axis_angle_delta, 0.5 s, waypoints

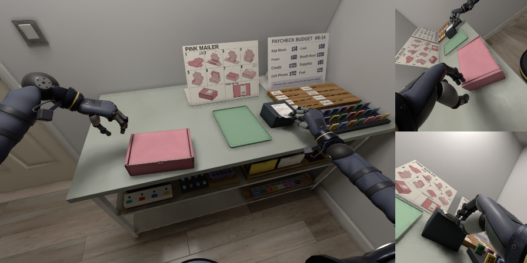R 581 -528 888, 87 3 -50, 50 2 87, 0, tips 15 41 123, 23 52 124, 4 51 125, -10 40 58, -21 41 53. L 589 189 929, 1 -7 -100, -12 99 -7, 31, tips 15 -24 124, 24 -70 125, 6 -70 125, -10 -40 66, -21 -39 59. Base. Head -12 45. Camera 132 -17 1329, 70 -14 -70, -20 -98 0

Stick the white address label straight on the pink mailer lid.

right position: -2.0 0.4 7.0; rotation: 0.66 0.53 -0.54 0.1; thumb: 0.3 1.7 -0.7; index: -0.2 -0.8 -0.4; middle: 0.1 -1.0 -0.6; ring: 0.0 0.0 0.0; little: 0.0 0.1 -0.2
left position: -0.1 0.0 0.1; rotation: -0.85 -0.48 0.22 0.4; thumb: -0.1 0.0 0.0; index: 0.0 0.0 0.0; middle: 0.0 -0.1 0.0; ring: 0.0 0.0 0.0; little: 0.0 0.1 0.1
head: 0.2 0.2
